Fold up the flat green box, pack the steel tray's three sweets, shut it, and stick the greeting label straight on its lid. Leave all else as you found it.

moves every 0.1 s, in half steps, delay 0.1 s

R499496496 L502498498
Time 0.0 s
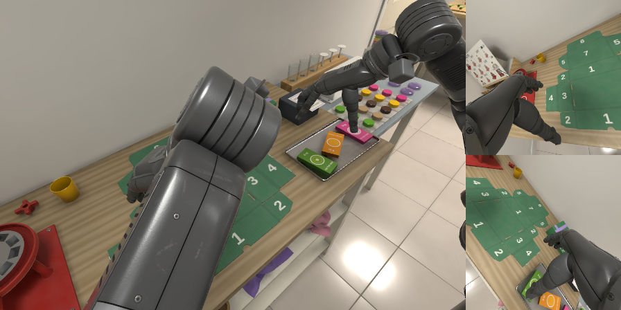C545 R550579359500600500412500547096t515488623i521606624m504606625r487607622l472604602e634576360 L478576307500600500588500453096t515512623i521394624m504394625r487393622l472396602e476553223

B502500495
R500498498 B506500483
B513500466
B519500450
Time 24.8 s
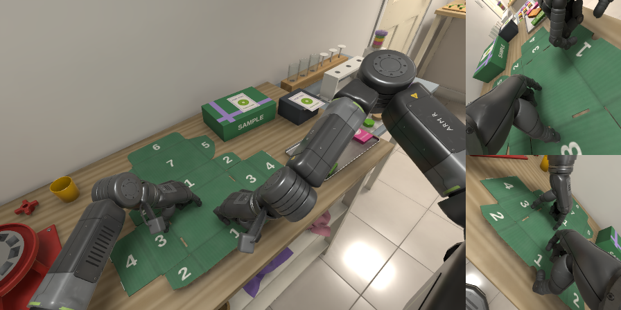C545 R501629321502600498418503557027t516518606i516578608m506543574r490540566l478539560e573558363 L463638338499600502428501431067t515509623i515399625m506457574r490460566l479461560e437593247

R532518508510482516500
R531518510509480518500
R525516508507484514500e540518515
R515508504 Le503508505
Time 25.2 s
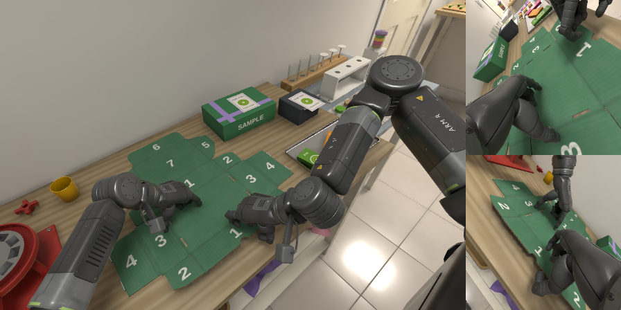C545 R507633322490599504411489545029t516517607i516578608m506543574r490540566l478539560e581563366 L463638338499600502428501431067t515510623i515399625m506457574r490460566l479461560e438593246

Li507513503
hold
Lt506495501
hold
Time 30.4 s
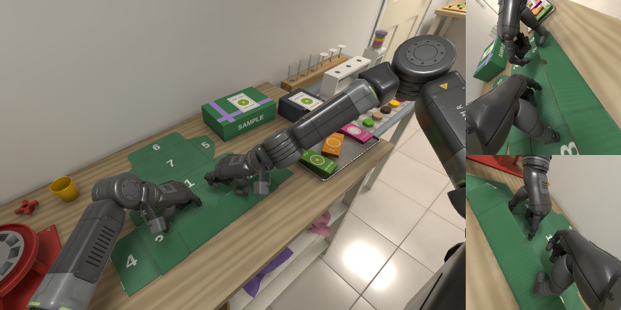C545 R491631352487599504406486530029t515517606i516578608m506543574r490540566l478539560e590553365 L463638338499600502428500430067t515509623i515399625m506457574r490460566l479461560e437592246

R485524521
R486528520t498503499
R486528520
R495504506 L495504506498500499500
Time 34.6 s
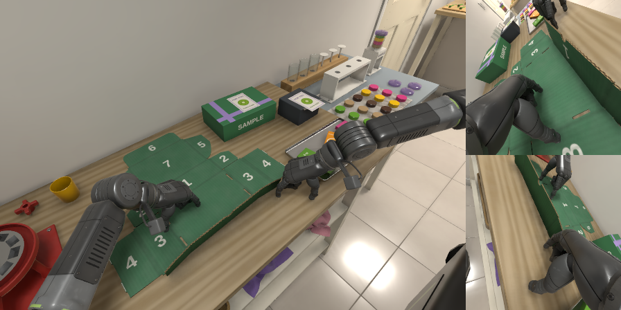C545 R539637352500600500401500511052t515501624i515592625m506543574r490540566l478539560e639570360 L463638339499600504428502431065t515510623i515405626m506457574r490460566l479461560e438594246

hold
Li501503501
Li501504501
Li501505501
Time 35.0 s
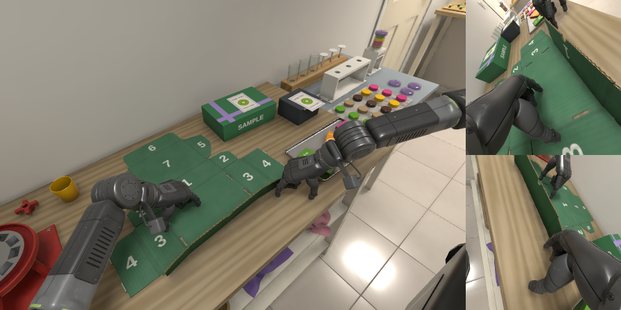C545 R539637352500600500401500511052t515501624i515592625m506543574r490540566l478539560e638570360 L463638339499600504428502430065t515510623i515404626m506457574r490460566l479461560e438594246

Lt501495501
hold
Li501506501
hold
Li500507501
Lt500494501
hold
Li501508502
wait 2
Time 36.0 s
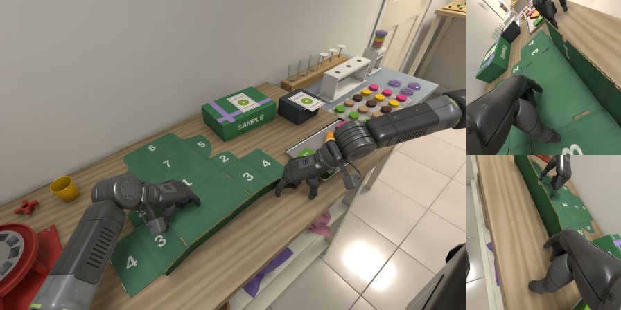C545 R539637352500600500401500511052t515501624i515592625m506543574r490540566l478539560e638570360 L463638339500600504428503430065t515510623i515405626m506457574r490460566l479461560e438594246

Li501507501
hold
Li501506501
Li501506501
Lt500494501i501505501
hold
hold
hold
Li501505501
hold
Li501504501
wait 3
Li501503500
hold
Li502502500
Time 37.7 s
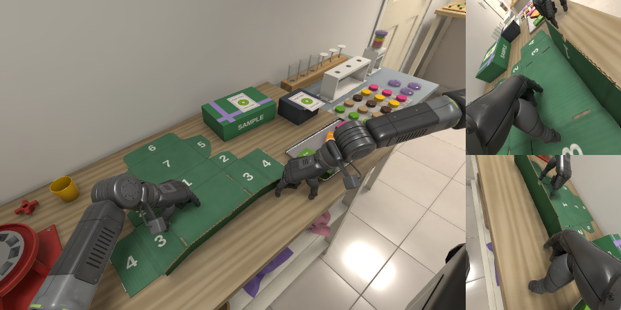C545 R539637352500600500401500511052t515501624i515592625m506543574r490540566l478539560e638570360 L463638339499600504428502430064t515510623i515404626m506457574r490460566l479461560e438594246

Li501503501
hold
Li501504501
R496500505t500501500i500499500
R483496527500506500500t500506496i500496496 L498546496
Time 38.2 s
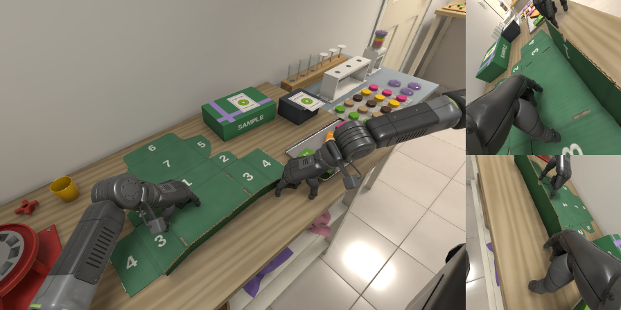C545 R539637352500600500401500511052t515501624i515592625m506543574r490540566l478539560e638570360 L463638339499600504429502430065t515510623i515404626m506457574r490460566l479461560e438594246

R465492554498514499500t500507493 L498548496
R442490561498520499500t500505493i500495492 Li501505501
R424488549501522498500t500503493i500496492e423468527 Lt501495501
R416484524501520498500t500506491i500496492
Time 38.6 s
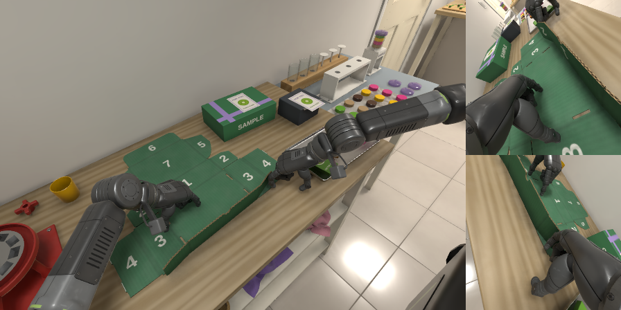C545 R534636360500600499402500519041t515508618i515586621m506543574r490540566l478539560e633568363 L463638339499600504429502430065t515510623i515404626m506457574r490460566l479461560e438594246

R418478502500520500500t500506491i500497492 Li501506501
R428480480500518500500t501506493i501497493
R440480466500516500500t501504496i501496495
R455486460500512500500t501505499i501496498
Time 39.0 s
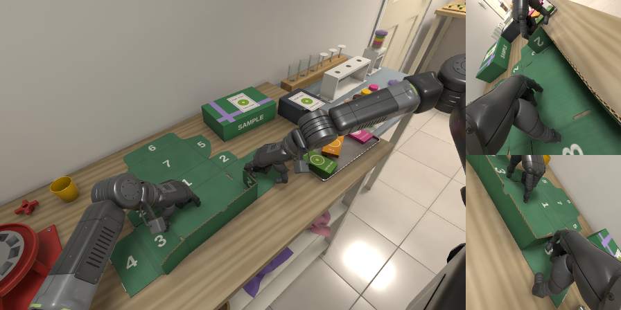C545 R518632361500600500406500533031t516515608i515579610m506543574r490540566l478539560e616563367 L463638339499600504428502430065t516510623i516404626m506457574r490460566l479461560e438593246

R466490462500508500500t500505499i500496499 Li501506502
R477492465500504500500t500505500i500495500e467482499
R483490470i500495500e476486498 Li501507501
R486494476i501495500e478490498 Li501505501
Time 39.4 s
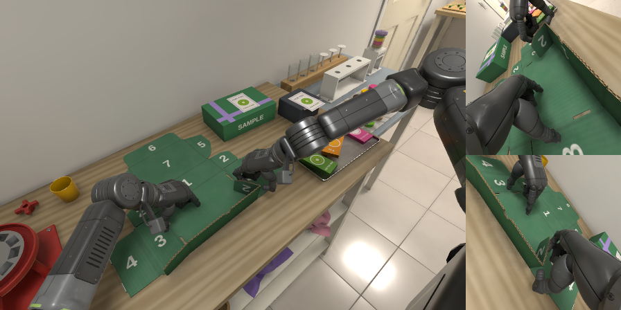C545 R511629353500600500408500539023t516521606i516573607m506543574r490540566l478539560e606560367 L463638339499600504429502430064t516510623i516405627m506457574r490460566l479461560e438593246

R485498480t500497500i500495500 Li500504500
R487502484i501495500 Lt501494501i500503500
R490504487i501495500
R492506488i501495500 Li500503501
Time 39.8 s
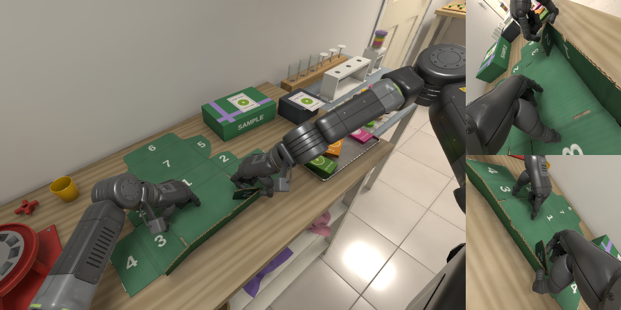C545 R509628348500600500408500539021t516519607i517568608m506543574r490540566l478539560e602558367 L463638339499600504428502430065t515510623i515404626m506457574r490460566l479461560e438593246

R493506489t500503499i500499499
R493506489t501505499i500498498m500500497r500500497l501501498 Li501504501
R494506492
R494504495t501504499i501496499m500500497r500500497l501500497 Li501503500
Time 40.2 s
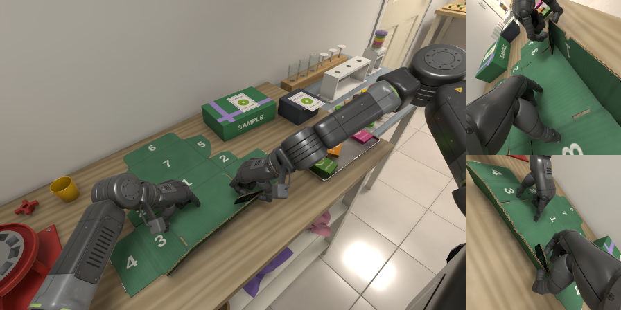C545 R508629345500600500408500539018t516521606i518565607m506543574r490540566l479539559e600559367 L463638339499600504428502430064t515509623i515404627m506457574r490460566l479461560e438593246

R494504498t500504500m500500497r500500497l500500497 Li501502500
R493502499i500497500m500500497r500500497 Lt502495500
R492502501t500503500i500497500m500500497r500500497l500500498 Li500503501
Rt500503499i500496500m500500497r500500497l501501498 Lt502495501i500504501
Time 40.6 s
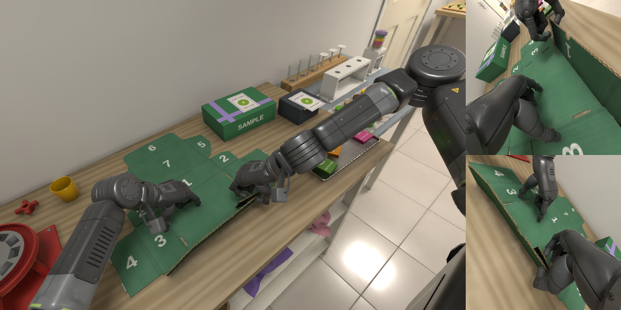C545 R507629344500600500408500539012t517525606i518561606m506543569r490540562l479540556e599559367 L462638339499600504428502430065t516509623i515403626m506457574r490460566l479461560e438593246

Rt501504499m500500497l501501498 Li500505501
Rt501504499i501496499m500500497r500501498l500501498
Rt501504499i501496499m500500497r500501498l500500498 Lt503494502
R497502503i501495499m500501498l500501498 Lt503495501i501505501
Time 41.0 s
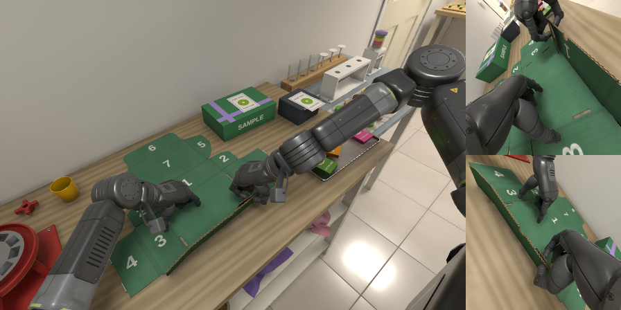C545 R507629344500600500408500539007t517529606i518558607m506543566r490540559l479540553e598559367 L463638339499600504428502430065t516510623i515404626m506457574r490460566l479461560e438593246

Rt500503499r499501498
Ri501494498m500501499l500501499
Rt500504498r499501499 Li500506501
Rt499504498i501493497r500502499
R497502503t499503499i500495498r500501500
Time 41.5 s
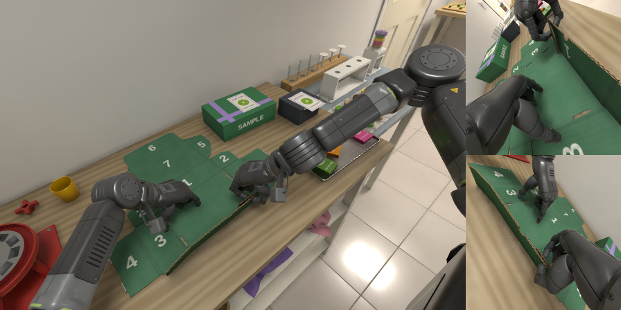C545 R507629344500600500408500539006t518531606i519558607m506545563r490542556l478542551e598559367 L463638339499600504428502430065t516510623i516404626m506457574r490460566l479461560e438593246

R496496505t500500499i500499500r500499500 Li500507501
R495492506t500498500i500501500
R493486505t500497500i500501499
R494476508t500497501i500502500 Li501508502
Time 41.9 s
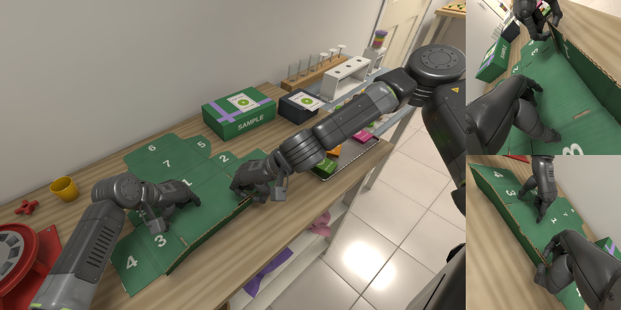C545 R507628344500600500408500539006t518531607i518559608m506545563r490541556l478542551e598558367 L463638339499600504428502431065t516510623i515404626m506457574r490460566l479461560e438593246

R496456517500496500500t500497501i500503500
R499446533500490503500t498493499i499510500m500499504r500499502l500499502
R502460551501478506500t498488499i499515499m500500506r500499506l500499503
R505482563499468507500t497490500i498514499m500500506r500499505l501497504e550512499 Li500507501
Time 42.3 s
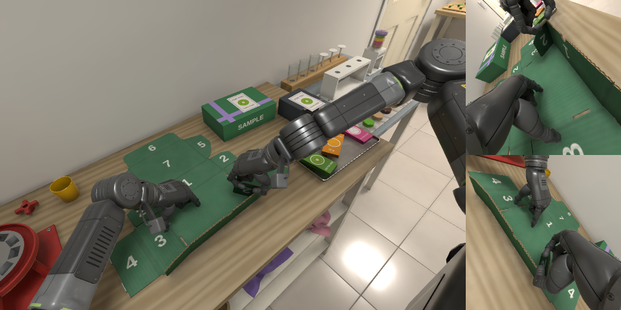C545 R506622346500600500407500537011t518527608i518562608m506545563r490541556l478542551e602555366 L463638339499600504428502430064t516510623i515404627m506457574r490460566l479461560e438593247

R507496570499464507500t499495500i499508500m500500506l501499505 Li500506501
R507498570501464508500m500499505r500500502l500500503
R505500569501464508500m500499504r500500502l500500503 Li500505501
R508502569501464508500m500500502r500500502 Li500504501
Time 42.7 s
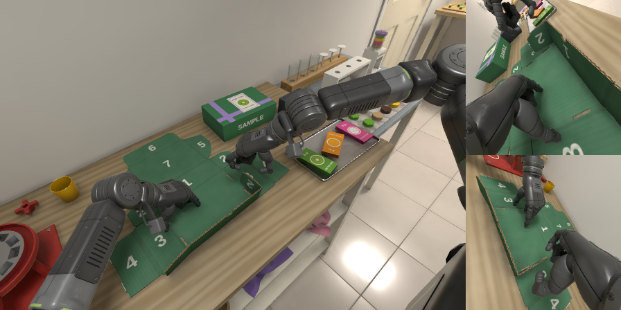C545 R508618358495600499402495517029t516516607i516577607m506544571r490540562l479539556e611559367 L463638339499600504428502430065t516510623i515404627m506457574r490460566l479461560e438593246

R509506567502462507500r500500502
R514512568501462506500r500500502l501500501 Li501503500
R516520568501462506500r500500502 Li501502500
R522532567502464504500l500500501 Li500500499
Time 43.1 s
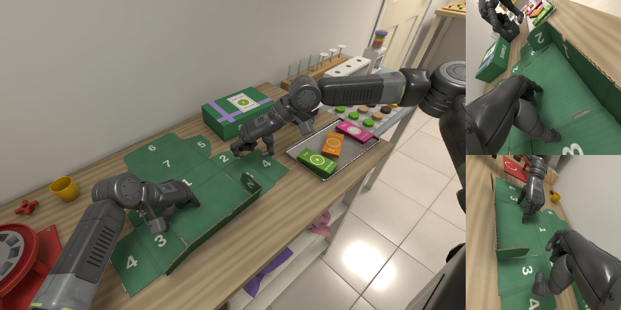C545 R510618373489599498401489488029t516516607i516577608m506544574r490540565l479539559e615569368 L463638339499600504428502430064t516510623i515405627m506457574r490460566l479461560e438593247

R531548567500462503500 Li500498499
R538558567502462501500e482540506 Li500497499
R541566567500464500500 Li500495499
R535558558500468500500 Li500494498
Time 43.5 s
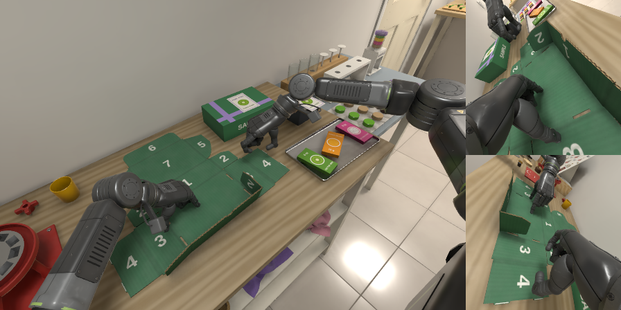C545 R516625384487599495407486466029t516516607i516577608m506544574r490540566l478539560e613578369 L463638339499600504428501430064t516510623i515405627m506457574r490460566l479461560e438593247

R520536532 Li500493498
R505512512 Li500493498
R497500500500500500500 L497502500500500500500t502495501
Lt502494502
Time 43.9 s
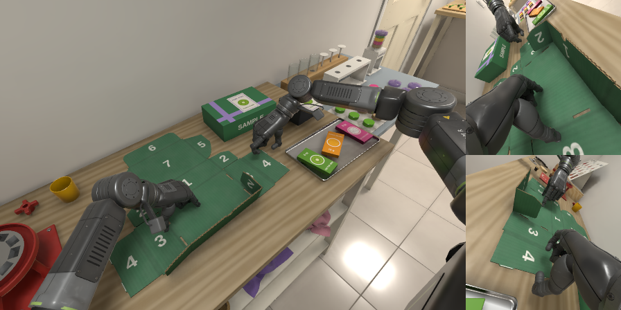C545 R522634393488599492414486451029t516516607i516577608m506544574r490540566l478539560e610583370 L462638339498600503428501430064t516509623i515403626m506457574r490460566l479461560e438593247

L499502504
Lt499498501i500501500
Lt497497501i500502501
Lt496497501i500502501
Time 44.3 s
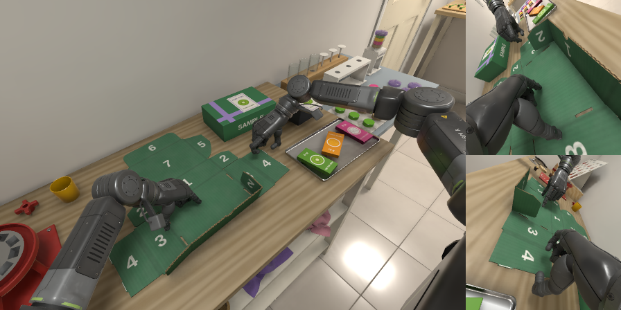C545 R522635394488599492414485451029t516516607i516577608m506544574r490540566l478539560e610583370 L462638340498600502428500430065t519507624i515397625m506457574r490460566l479461560e438593247

R500512497 L500514497t496497501i500501500
R503534497501500498500 L500530497t497495501i500503501
R501542496 L498536496t498490502i500506502m500500497r500500498l500500498
R498532496 L497536495t498483502i500511502r500500497l500500497
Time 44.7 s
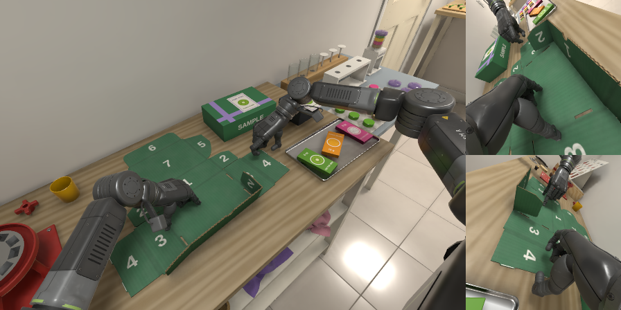C545 R522637393488599492414486451029t516516607i516577608m506544574r490540566l478539560e610584370 L463638340498600503428501430064t517508624i515402626m506457574r490460566l479461560e438593247

R489518494 Lt499480503i501515503m500500497r500500497l501500497
R486508491 Lm500500497r500500497l501500497
R483502489 Lt499481503i501513503m500500497r500500497
R482500488 Lm500500497r500500497l500500497
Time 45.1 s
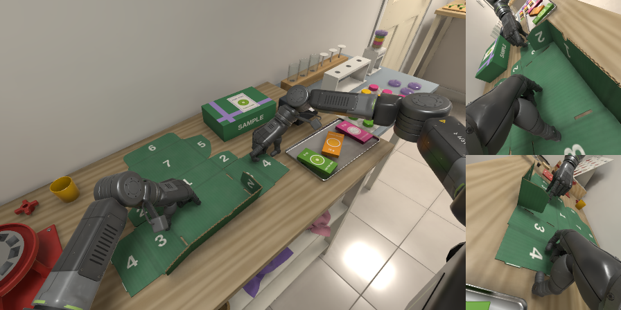C545 R522642392488599493414486451029t516516607i516577608m506544574r490540566l478539560e609586370 L463638340498600504429501430064t517508624i514402626m506456571r490460563l479461557e438593247

R482502488 Lm500500497r500500497
Lm500500497l500499498
R485498490503500497500t501504499 Lt499481503i501510502m500500497r500499497l500499498
R485492490505500491500 Lm500500497
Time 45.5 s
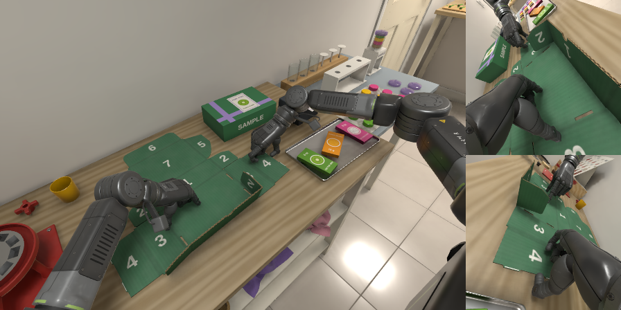C545 R521641391488599493414487451032t516513608i516577608m506544574r490540566l478539560e609586370 L463638340498600504428501430064t517509624i514404626m506456567r491460559l479461554e438593247

R482482488509500486500t501505498
R480472483511498480500t501506497e477458502 Lm500499498r499499499l500499499
R474466478513498475500t501507496
R468466473516500471500t501508496
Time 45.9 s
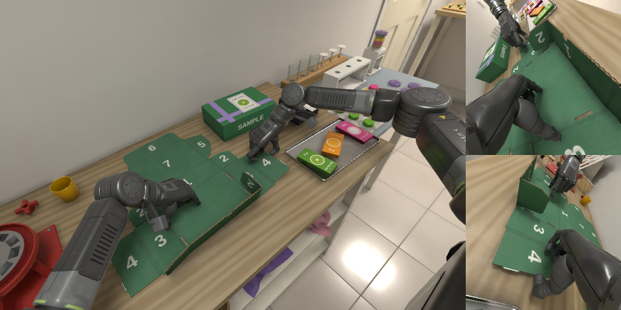C545 R520640391496600498413495451033t516513609i516577608m506544574r490540566l478539560e607582370 L463638340498600504428501430064t517509624i514404627m506456564r491459557l479460552e438593247

R463472469517500470500t501508495 Lr500498499l500499499
R460478467517500470500t501508495
R475476480t501508495
R502472501496500505500
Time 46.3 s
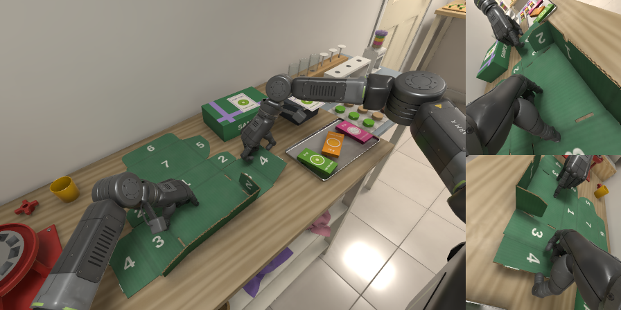C545 R517633388515598510415518451031t516514608i516577608m506544574r490540566l478539560e597572370 L462638340498600505429502430063t515509624i514407627m506455563r490458556l478459551e438594246

R527488527484500523500t500506496
R546512545480502533500t500499500 L498538496
R539538537480502533500t499495502e557546500
R522548521482500532500t499494503
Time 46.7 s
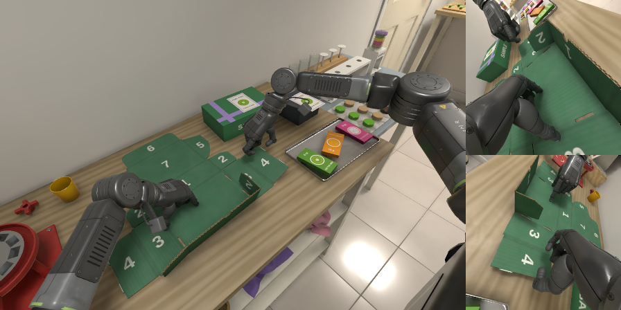C545 R520629390507600504414509450022t517523604i516577608m506544574r490540566l478539560e604575370 L462638340498600504429502430063t515508624i514406627m506455563r490457556l478458551e438593247

R504536508487500523500t499496502
Rt500498501
R496502502
hold
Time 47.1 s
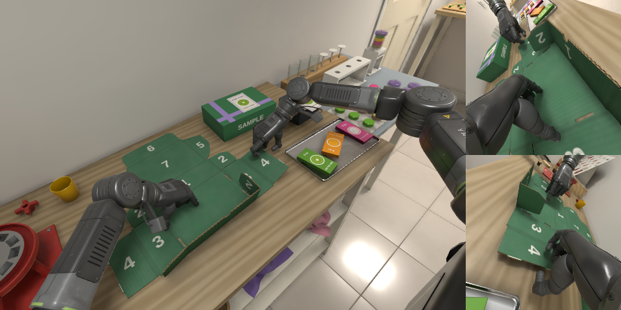C545 R523636393491599495414490451028t516517607i516577608m506544574r490540566l478539560e610582370 L462638340498600504429502430063t515508624i514406627m506455563r490457556l478458551e438593247

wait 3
R497502500
hold
R498502499
hold
hold
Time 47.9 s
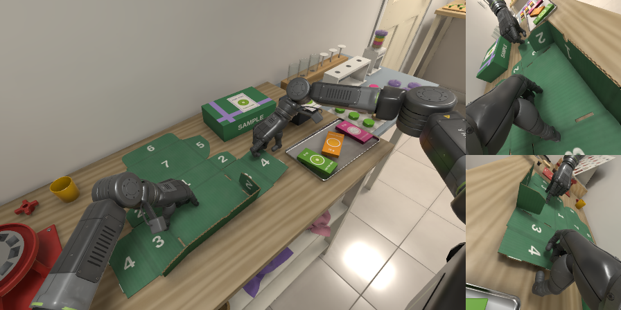C545 R523636393491599495414490451029t516517607i516577608m506544574r490540566l478539560e610582370 L462638340498600504429502430063t515509624i514406627m506455563r490457556l478458551e438593247

hold
R486518499497500503500
R475532492495500506500
R467530483
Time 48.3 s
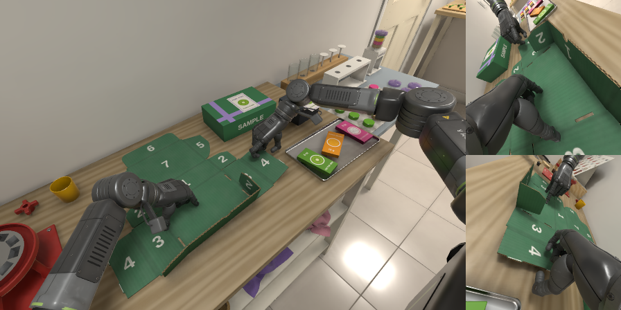C545 R521639392490599494414488451029t516517607i516577608m506544574r490540566l478539560e610583370 L462638340498600504429502430063t515508624i514406627m506455563r490457556l478458551e438593247

R465506476
R466470475
R471436476e493466502
R468414476e492456501
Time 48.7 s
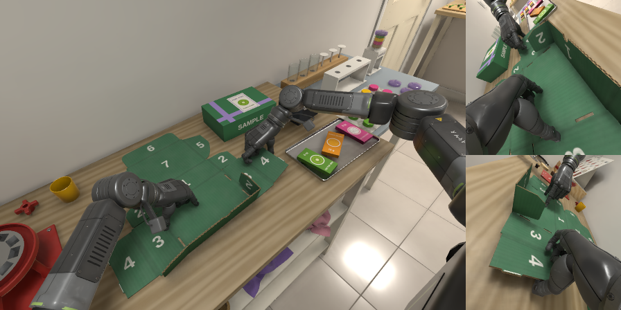C545 R515637387488599493414486451029t516517607i516577608m506544574r490540566l478539560e607585370 L462638340498600504428502430063t515508624i514406627m506455563r490457556l478458551e438593247

R461410468e487456500
R449414458e474458500
R438422449t499500499e466458498
R429436441e453464497
